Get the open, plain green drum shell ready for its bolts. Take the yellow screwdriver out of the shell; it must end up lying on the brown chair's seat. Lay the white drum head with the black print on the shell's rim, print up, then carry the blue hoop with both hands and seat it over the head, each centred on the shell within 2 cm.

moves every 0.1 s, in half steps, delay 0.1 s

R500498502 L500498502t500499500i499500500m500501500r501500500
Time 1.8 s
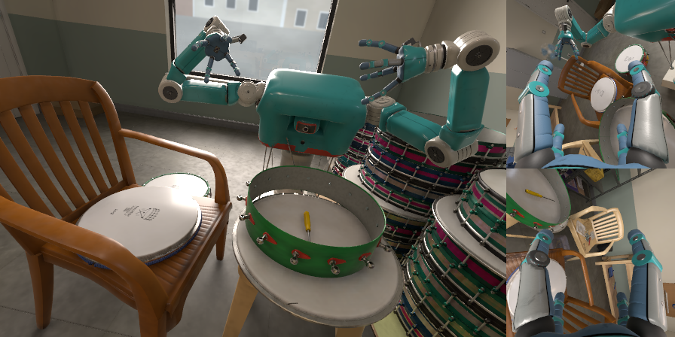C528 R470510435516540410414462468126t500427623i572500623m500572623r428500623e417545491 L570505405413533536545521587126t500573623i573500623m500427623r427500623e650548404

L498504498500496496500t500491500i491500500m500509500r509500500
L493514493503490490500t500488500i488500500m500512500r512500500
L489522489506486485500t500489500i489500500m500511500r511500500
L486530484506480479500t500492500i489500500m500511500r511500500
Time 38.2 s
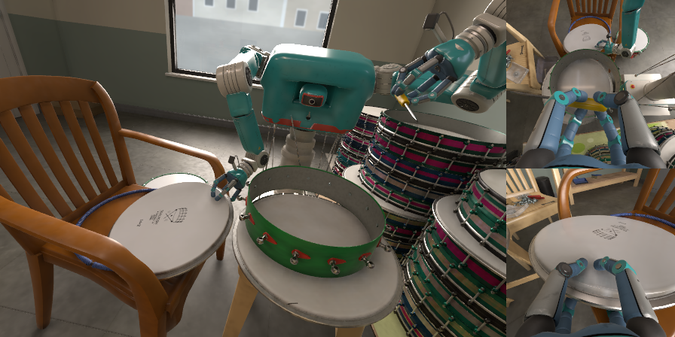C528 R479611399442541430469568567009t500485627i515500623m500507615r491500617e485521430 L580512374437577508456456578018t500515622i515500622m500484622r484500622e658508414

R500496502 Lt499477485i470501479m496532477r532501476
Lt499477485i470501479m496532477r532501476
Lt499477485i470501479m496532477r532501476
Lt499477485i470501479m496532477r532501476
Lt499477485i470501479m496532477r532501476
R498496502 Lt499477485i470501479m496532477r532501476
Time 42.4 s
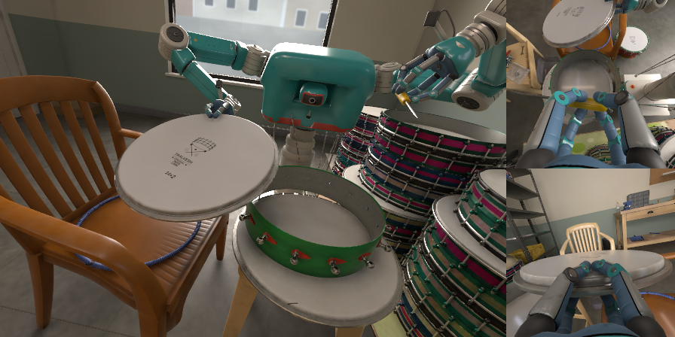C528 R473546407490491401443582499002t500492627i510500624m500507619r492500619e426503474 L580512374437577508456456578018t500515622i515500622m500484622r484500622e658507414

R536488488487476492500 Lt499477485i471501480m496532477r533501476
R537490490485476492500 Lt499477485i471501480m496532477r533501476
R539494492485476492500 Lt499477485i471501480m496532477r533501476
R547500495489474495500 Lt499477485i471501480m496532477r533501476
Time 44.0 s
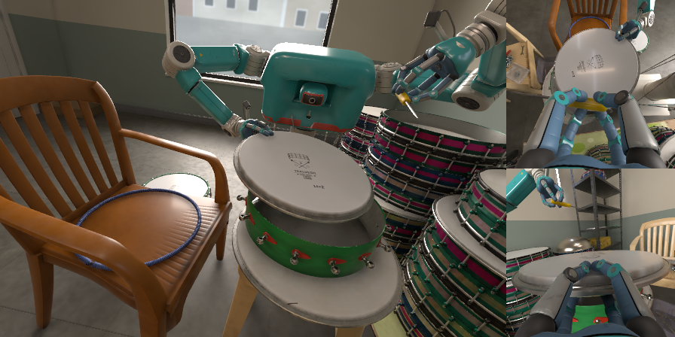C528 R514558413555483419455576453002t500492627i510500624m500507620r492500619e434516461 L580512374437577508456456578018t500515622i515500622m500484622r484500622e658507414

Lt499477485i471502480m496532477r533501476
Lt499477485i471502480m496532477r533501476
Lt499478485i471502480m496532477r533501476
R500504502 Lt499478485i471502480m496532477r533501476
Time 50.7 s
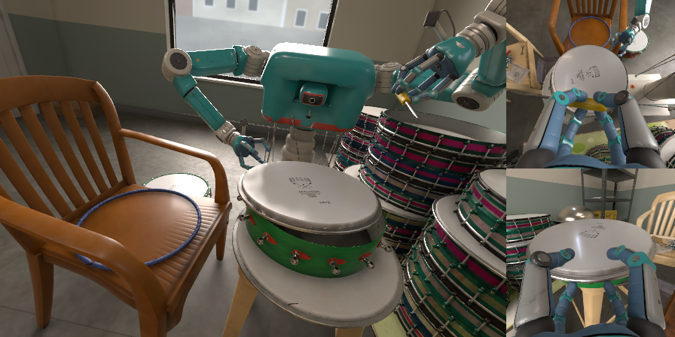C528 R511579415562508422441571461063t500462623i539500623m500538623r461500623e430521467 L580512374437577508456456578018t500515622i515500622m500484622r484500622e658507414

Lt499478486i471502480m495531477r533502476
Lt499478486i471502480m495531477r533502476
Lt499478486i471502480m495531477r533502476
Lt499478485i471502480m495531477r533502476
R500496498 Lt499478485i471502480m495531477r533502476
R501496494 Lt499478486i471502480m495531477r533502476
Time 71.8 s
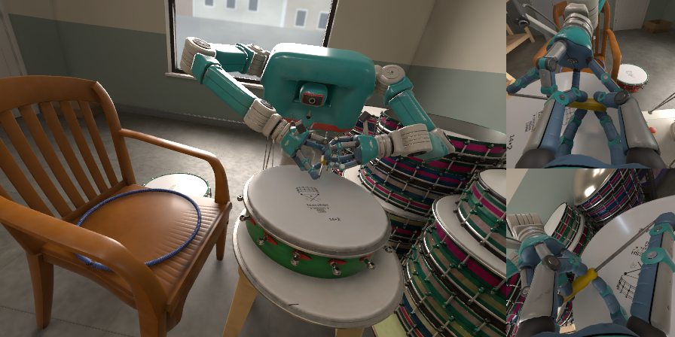C528 R550559377584541464463591516014t500485611i597500608m500513612r404500608e455511441 L555560390408537515488439578018t500515622i515500622m500484622r484500622e658555428

Rt500501499m500497499 Lt498478486i473503482m493530479r532503476
Rt500503497i497500502m500492495r502500502 Lt498478485i473503481m493530479r532503476
Rt500506494i495500505m500487491r505500504 Lt498478485i473503481m493530479r532503476
Rt500507494m500487490r507500505 Lt498478485i473503481m493530479r532503476
Rt500508494i495500504m500487491r506500505 Lt498478486i473503482m493530479r532503476
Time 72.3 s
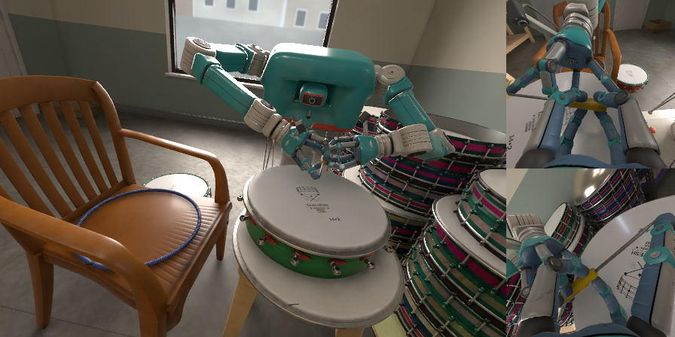C528 R550559377584541464463591516010t500488611i596500608m500511611r407500611e455511441 L555560390408537515488439578018t500515622i515500622m500484622r484500622e658555428

Rt500508495i495500504r505500504 Lt498478486i473503482m493530479r532503476
Ri495500504r506500504 Lt498478485i473503482m493530479r532503476
Ri495500504 Lt499481488i476502485m494527483r529502481
Ri495500504r505500503 Lt499491496i489501495m497512495r513501494
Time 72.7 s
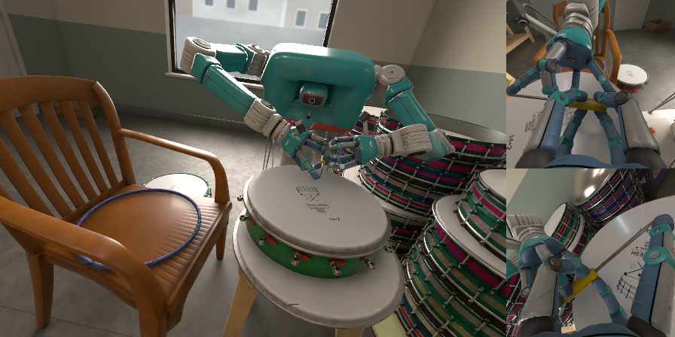C528 R550559377584541464463591516010t500488611i595500610m500511611r414500616e455511441 L555560390408537515488439578018t500515622i515500622m500484622r484500622e658555428

Rr506500503 Lt500501500i501500500m500499500r499500500
L500498504t500502500i502500500m500498500r498500500
Ri495500504r505500503 Lt500503500i503500500m500498500r498500500
Ri495500504r505500503 Lt500503500i503500500m500497500r497500500
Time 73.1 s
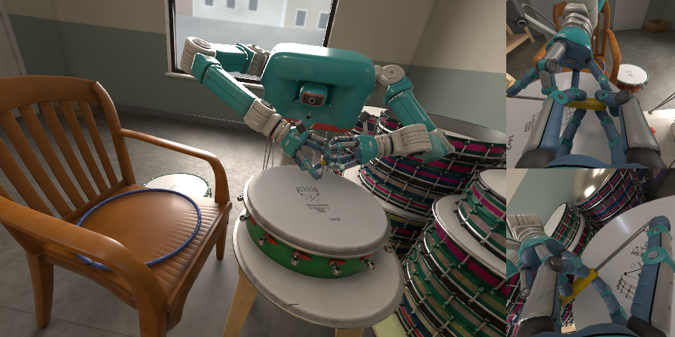C528 R550559377584541464463591516010t500488611i592500612m500511611r420500619e455511441 L555560390408537515488439578023t500518623i517500622m500481622r481500623e658555428

Ri495500504 Lt500507500i507500500m500494500r494500500
Ri495500504r504500502 Lt500508500i508500500m500493500r493500500
L500496502t500509500i506500500r495500500
Ri494500504r503500501 Lt500508501i503500501m500498501r498500500
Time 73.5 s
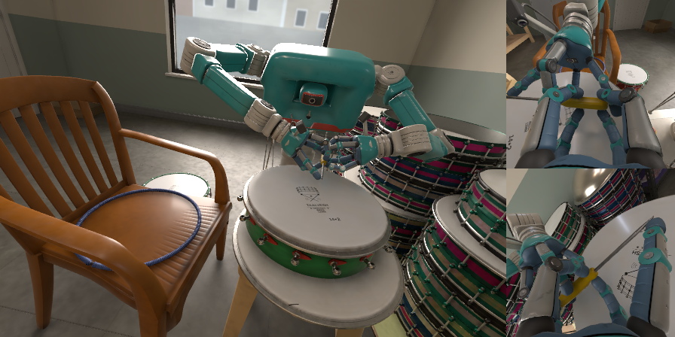C528 R550559378584541464463591516010t500488611i590500614m500511611r419500620e455511441 L555560390408537515488439578033t500522622i524500622m500476623r476500623e658555428

Lt500507501
Ri494500504r505500502 Lt500506501
Ri494500504 L500496504t500506502i499500500
L501496506
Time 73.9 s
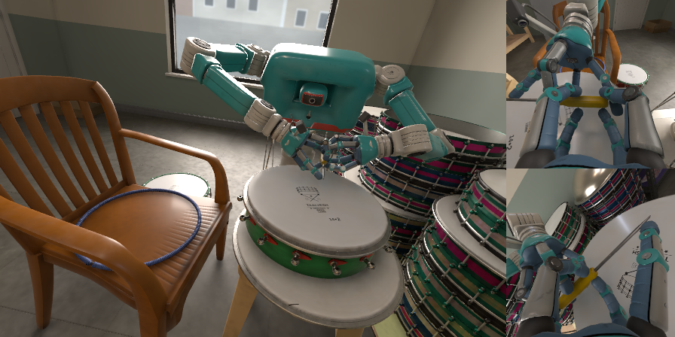C528 R550559378584541465463591516010t500488611i585500617m500511611r420500619e455511441 L555560390408537515488439578038t500526622i526500623m500475623r474500623e658555428

L503496506
L507494505t500505503
Ri499500500r504500502 L514492504
L524488501t500504502
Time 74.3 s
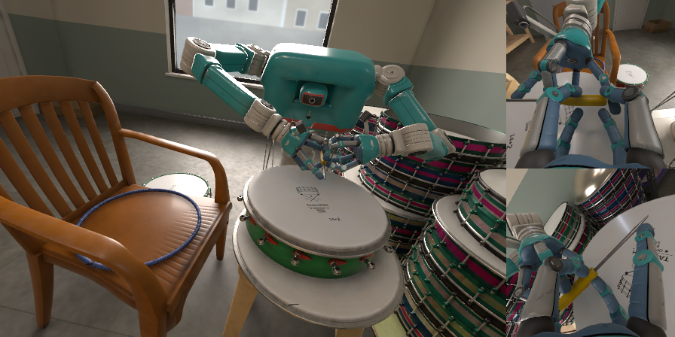C528 R550559378584541464463591516010t500488611i582500619m500511611r420500619e455511441 L556560390408537515489439578040t500528624i525500623m500475623r474500623e659555428

L535484496t500499500
R488496503502500502500i496500502r503500502 L541474495t500496499
R469494505505502507500 L543462497498500500500t500495499
R447490508507504511500i495500503e482448514 L526444503490498497500
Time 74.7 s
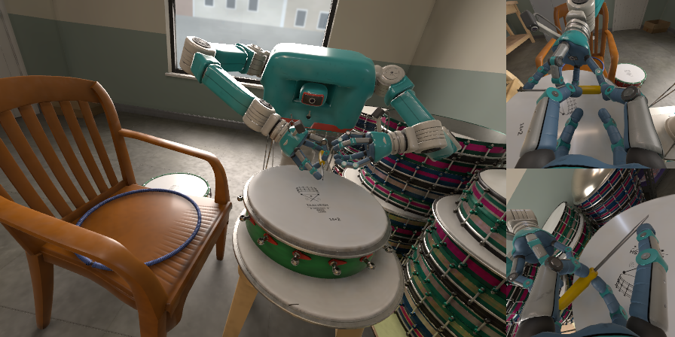C528 R548559378583542464461591517010t500488611i582500619m500511611r421500620e454510441 L564556389408537515489439579040t500528624i525500623m500475623r474500623e664554429

R430490510508506515500 L503428512481496492500t500498499
R416492509510508517500 L482420518475494489500
R409494508512508517500 L471420521473492489500
R407496508512508519500i498500501r505500502 L467422522475492489500
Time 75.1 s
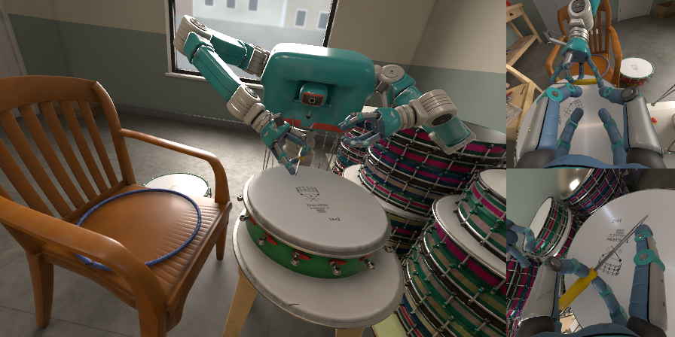C528 R532558379576553463453585525010t500488611i580500620m500511611r420500620e450498446 L564541391411544506482452586037t500525623i525500623m500475623r474500623e668545426

R407498508512508519500 L467422522475494487500
R409502506512506519500 L467422520473494487500
R407506504512508519500t500506496m500490493 L467422520473492489500
R407508502512508519500t500505496m500491493r503500502 L467422522473492489500
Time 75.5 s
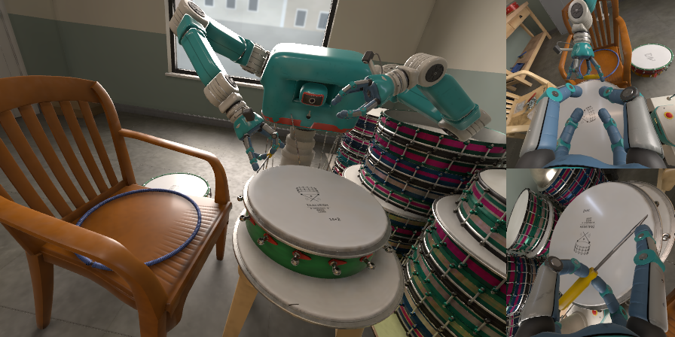C528 R511559380566566465444575535010t500488611i580500620m500511611r422500620e446487452 L556525395415552492474472592037t500525623i525500623m500475623r474500623e664531419

R409510502512508519500e501472512 L467422522475494489500
R409514500512508519500e501478510 L470428519477494489500
R412516498512508519500t500506496m500490493e495498506 L472434517477494489500
R412520498512506519500m500491494e485516508 L476444517481496492500
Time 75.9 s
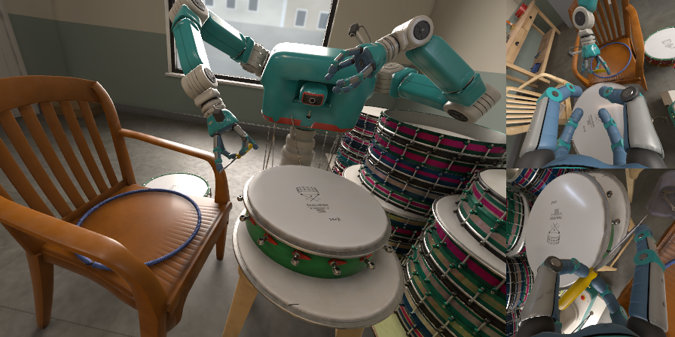C528 R491562381554578467437563545010t500488611i580500620m500511611r420500620e445481455 L550509399420556478468491594037t500525623i525500623m500475623r474500623e657516414

R410524498512508519500e483522506 L480452514485496494500
R412524494512508519500e488524501 L489468509491498495500
R414526494512508519500e494522497
R416530495512508519500e494528495
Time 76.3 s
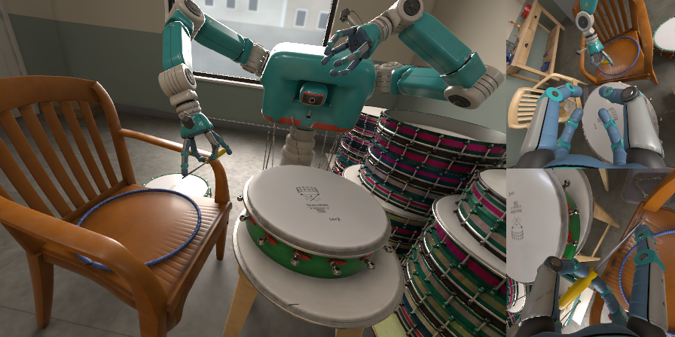C528 R472568380541587472432549554010t500488611i580500620m500511611r420500620e442485457 L546501401423557471465502594037t500525623i525500623m500475623r474500623e650506412

R414528494512508519500
R414526494512508517500
R418526495510506517500
R430524494508506515500
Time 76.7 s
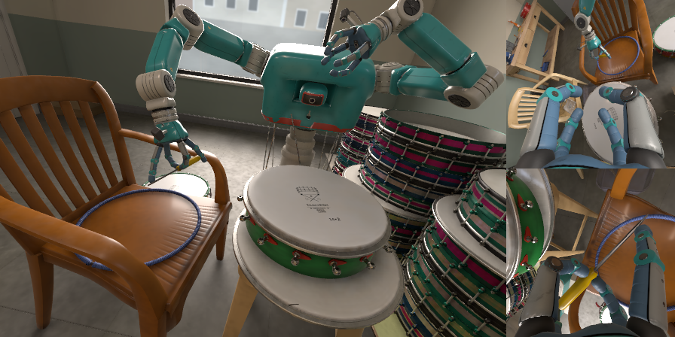C528 R453575379527594479430534562010t500488611i580500620m500511611r420500620e442491455 L546501401423557471466502594037t500525623i525500623m500475623r474500623e650506412

R444518496507504513500e503532488
R466508498505504509500
R488502501502502504500
hold
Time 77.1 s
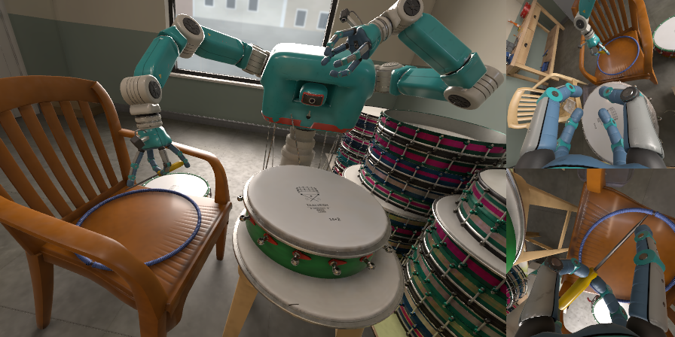C528 R442579378519597483429526566010t500488611i580500620m500511611r420500620e442497452 L546501401423557471466502594037t500525623i525500623m500475623r474500623e650506412

hold
hold
R502502502e496508502 L500504500
R502512502e490526503 L500514500e500518496
R500528502502500500500e485544504 L500528500e499530494
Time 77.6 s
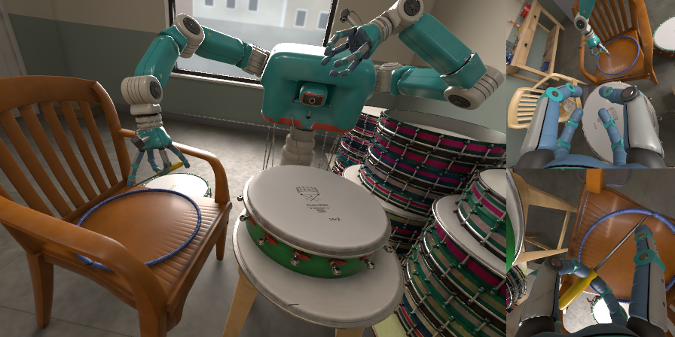C528 R442580378519597482429526566010t500488611i580500620m500511611r420500620e442498452 L546502401423557471466502594037t500525623i525500623m500475623r474500623e650506412

R500538502e484552502 L500536500e501538492
R500546502e484556502 L500546500e501546490
R500546500e486554502 L500546502500500500500e501546488
R500542500e486552502 L500542502e499546488
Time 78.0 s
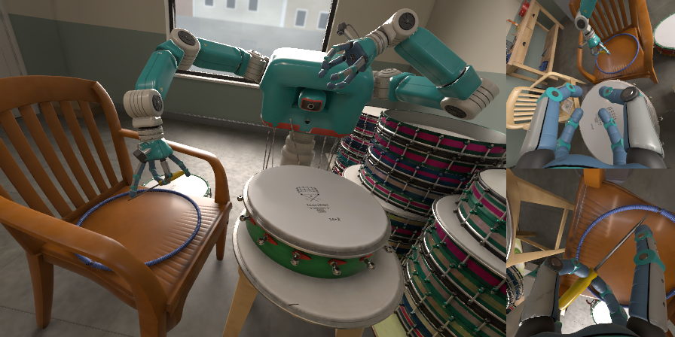C528 R442589378519597483429525566010t500488611i580500620m500511611r420500620e439508453 L546510400423557471465501594037t500525623i525500623m500475623r474500623e650514410

R502534500e486546502 L500534502e497542488
R500534502e486544502 L500534502500500500500e495542487
R500538502e488546501 L500538500e497544488
R500536502e488546501 L500536500e497542488
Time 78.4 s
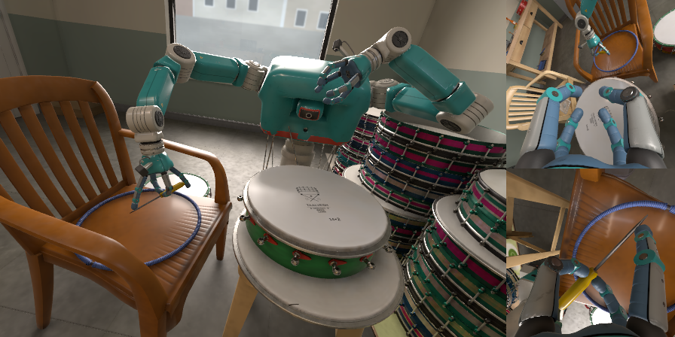C528 R442598378519597483429525566010t500488611i580500620m500511611r420500620e436518454 L546520400424558471465501594037t500525623i525500623m500475623r474500623e650524407

R500532502500500498500e488544501 L502532502e497540488
R500534502e488546501 L502536502e497544488
R502532500e488542501 L500532502e495540487
R500532500e488544501 L500532502e495538487
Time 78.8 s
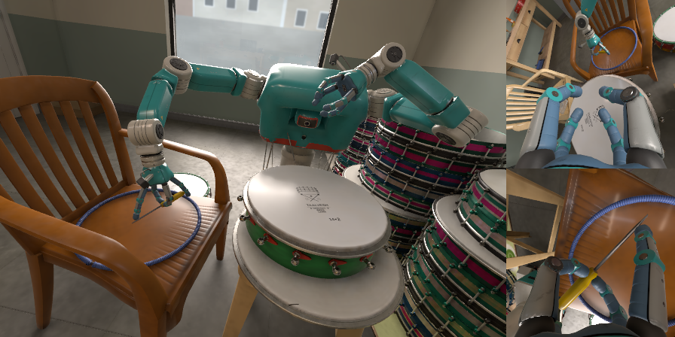C528 R442607378519597484429525566010t500488611i580500620m500511611r420500620e433528454 L546528400424558471465501594037t500525623i525500623m500475623r474500623e649533405

R500532500e488546503 L500536502e498542486
R500536502e486550502 L500538502e496544485
R500536500e486552502 L502536502e496546485
R500536500e485552504 L502536502e496544485
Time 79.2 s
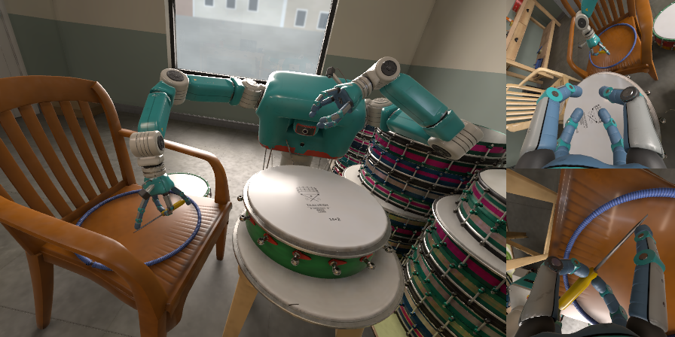C528 R442615378519597484429525566010t500488611i580500620m500511611r420500620e430538455 L546537400424558471465501594037t500525623i525500623m500475623r474500623e648542402

R502534500e485554504 L500536504e494544485
R500528500498500502500e485552506 L500532504e492540485
R500518500e485546508 L500520504e490534485
Re489538509 L501508506498500502500e493520489
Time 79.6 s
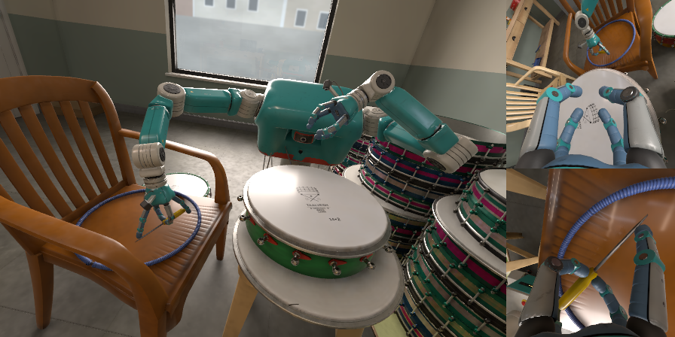C528 R442623378519597483429525566010t500488611i580500620m500511611r420500620e427549456 L546545400424558471465501594037t500525623i525500623m500475623r474500623e646551398

R500496500
R500492500498500500500
hold
L500500500
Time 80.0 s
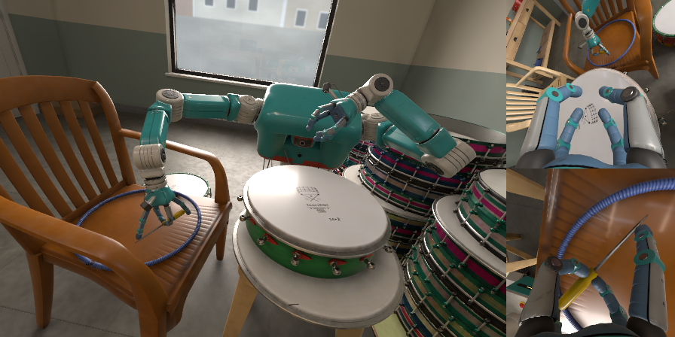C528 R442623378519597482429526566010t500488611i580500620m500511611r420500620e425554457 L546546401423557470465502594037t500525623i525500623m500475623r474500623e646553397

hold
R500500502
R500506502
R502508500
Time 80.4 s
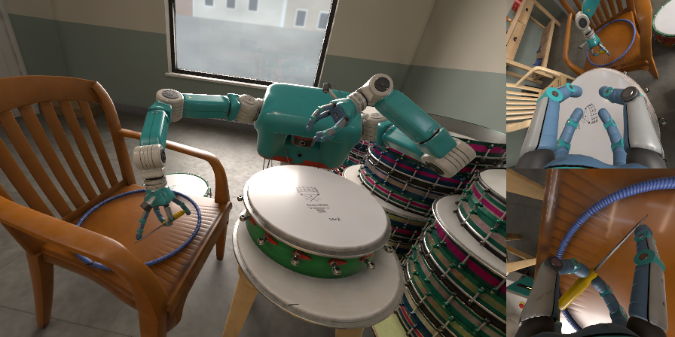C528 R442624378519597482429526566010t500488611i580500620m500511611r420500620e425554457 L546546401423557471465502594037t500525623i525500623m500475623r474500623e646553397

R502508500
R500508502
R500510502
R500510500
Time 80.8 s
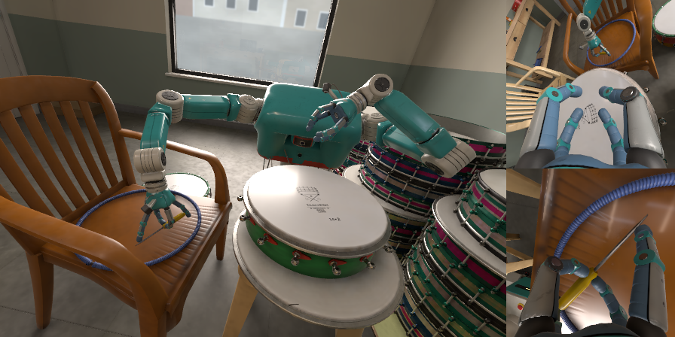C528 R442627378519597482429526566010t500488611i580500620m500511611r420500620e426555457 L546546401423557471465502594037t500525623i525500623m500475623r474500623e646553397

R500510502
R500508502
R502508502
R500508500
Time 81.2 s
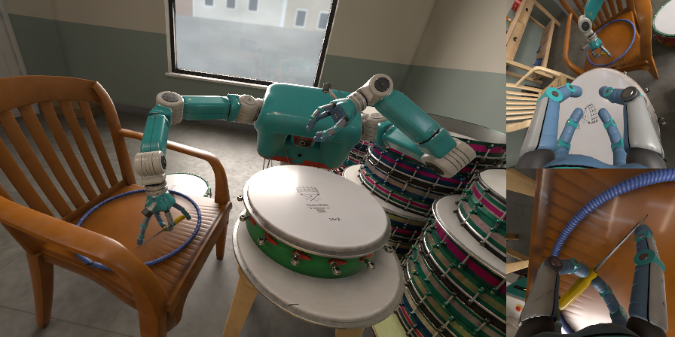C528 R442629378519597482429526566010t500488611i580500620m500511611r420500620e426556456 L546546401423557471465502594037t500525623i525500623m500475623r474500623e646553397

R500508500
R500508500
R502508502
R500508502
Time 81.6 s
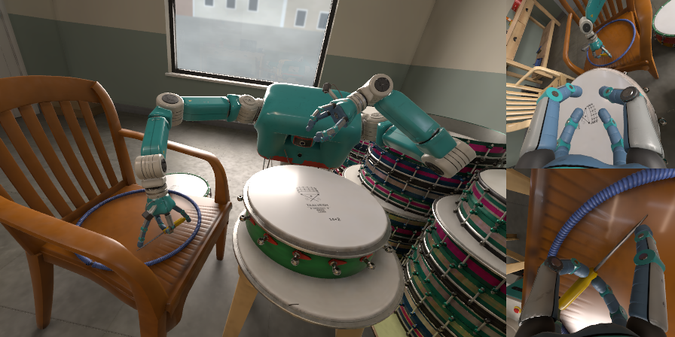C528 R442632378519597482429526566010t500488611i580500620m500511611r420500620e426557456 L546546401423557471465502594037t500525623i525500623m500475623r474500623e646553397

R500510502
R500510500
R502508500
R500506500
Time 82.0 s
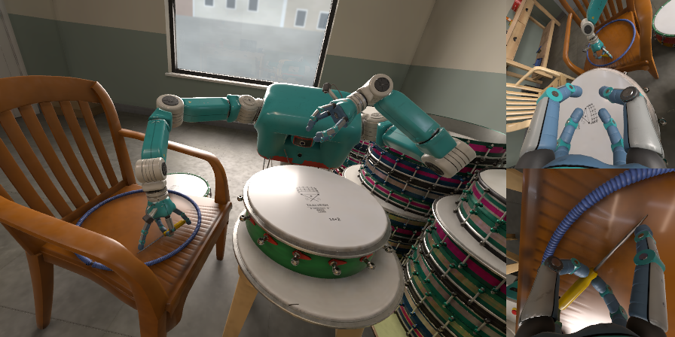C528 R442634378519597482429526566010t500488611i580500620m500511611r420500620e426558455 L546546401423557471465502594037t500525623i525500623m500475623r474500623e646553397

R500508502
R500508502
R502508502
R500496500
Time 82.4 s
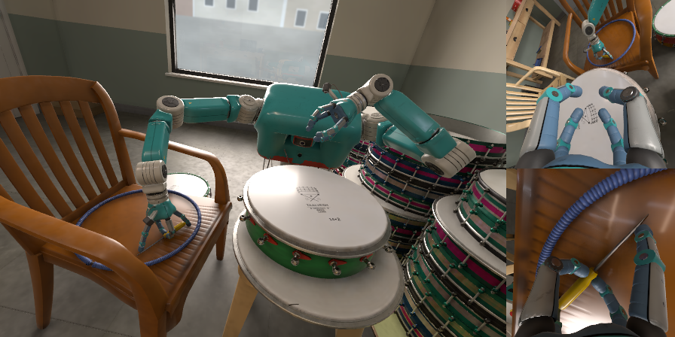C528 R442636378519597482429526566010t500488611i580500620m500511611r421500620e426559455 L546546401423557471465502594037t500525623i525500623m500475623r474500623e646553397

Rm500490492
Ri497500501
hold
hold
Ri496500502
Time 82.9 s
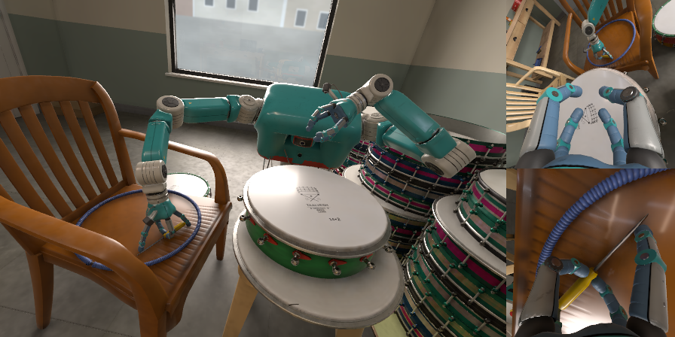C528 R442636378519597482429526566010t500488611i580500620m500511611r421500620e426560455 L546546401423557471465502594037t500525623i525500623m500475623r474500623e646553397

Rt500505497m500492494
Rt500502499i499500501m500497498r501500501
Rt500499500i501500500m500501500r500500501
R502498502t500498500m500502500r501500500
Rt500496500m500504500r501500500
Rt500495500i501500499m500505500
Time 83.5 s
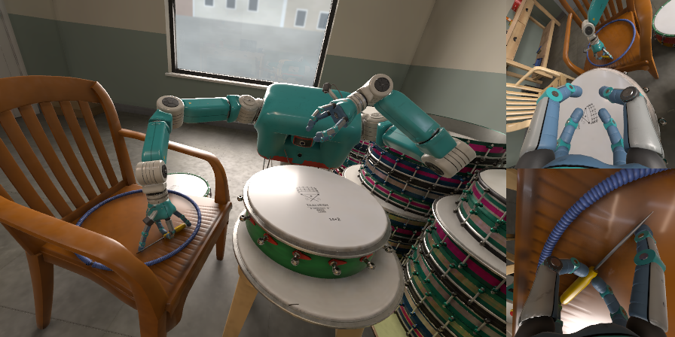C528 R442636378519597482429526566012t500487611i581500620m500512611r420500620e426560455 L546546401423557471465502594037t500525623i525500623m500475623r474500623e646553397

Rt500491500i506500496m500510500r492500495
Ri508500495m500509500r489500493
Ri513500491r489500493
Ri511500492r492500494
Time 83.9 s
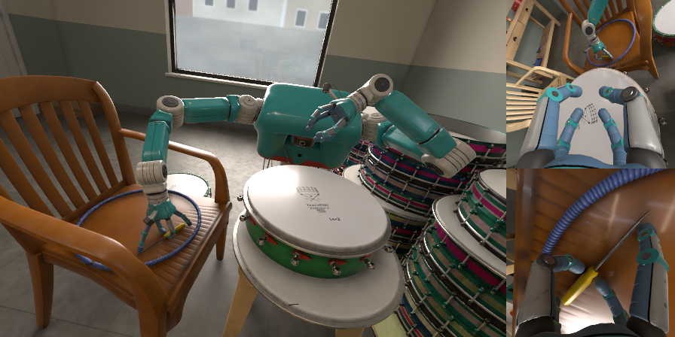C528 R442636378519597482429526566028t500479612i585500617m500520611r416500617e426560455 L546546401423557471465502594037t500525623i525500623m500475623r474500623e646553397

Rr494500496
Rr495500497
R500494500
R500482500i501500499r497500498
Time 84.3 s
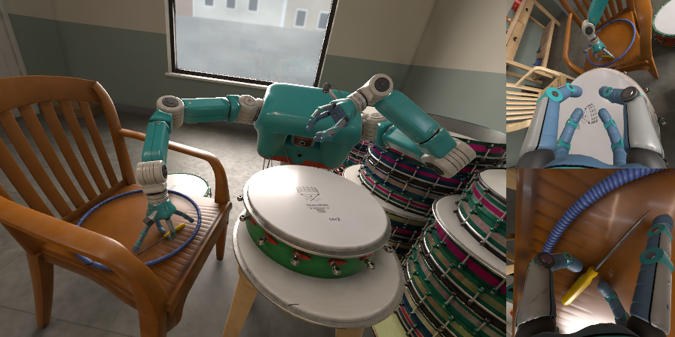C528 R442636378519597482429526566033t500477611i595500610m500523611r407500611e426560455 L546546401423557471465502594037t500525623i525500623m500475623r474500623e646553397

R500468498
R507460489504500502500
R515460476507498507500
R523472460511498513500r499500499
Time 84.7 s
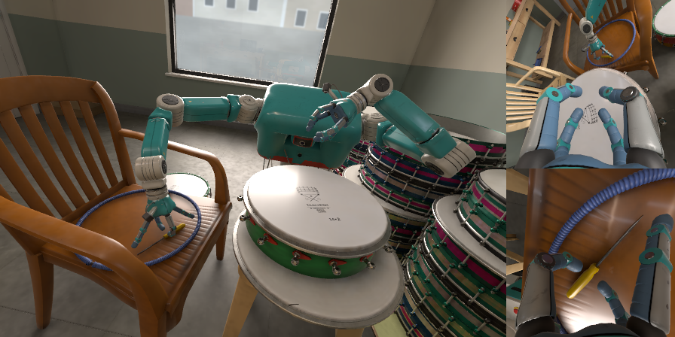C528 R443631377518597483429525566033t500477611i595500610m500523611r405500609e427558455 L546546401423557471465502594037t500525623i525500623m500475623r474500623e646553397

R528486451512498517500i502500498
R530500447514498518500
R530508451514498516500
R525512461513498513500
